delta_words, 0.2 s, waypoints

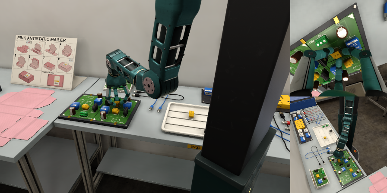R -133 492 835, 2 100 -2, 30 -2 -95, 29, tips 0 -24 151, 17 10 150, -21 12 152. Base. Camera 534, 0 49 87, 100 1 0

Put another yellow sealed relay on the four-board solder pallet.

R right 2 up 21 near 1 cw 2 open 6t500498501i508505504m499501501 B500500500
